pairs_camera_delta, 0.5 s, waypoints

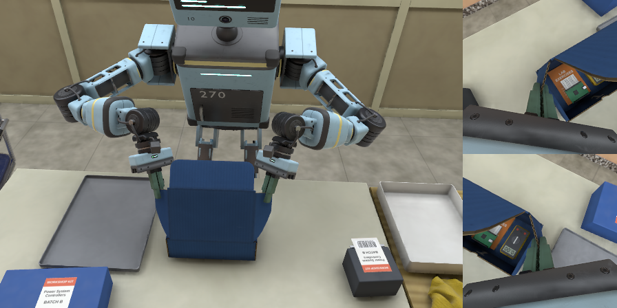R -201 111 1046, 20 97 10, -78 22 -59, 2. L 96 121 1038, -28 95 12, -71 -29 64, 2. Base. Camera 934, 1 -79 -62

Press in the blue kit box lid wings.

R: position x=+25 y=-3 z=+3 rotation rx=+2.0 ry=+28.7 rz=+12.3 grip=-2 | L: position x=-24 y=-6 z=+4 rotation rx=+3.7 ry=-28.5 rz=-12.9 grip=-2 | base forward=+0 left=+0 turn_left=+0.0
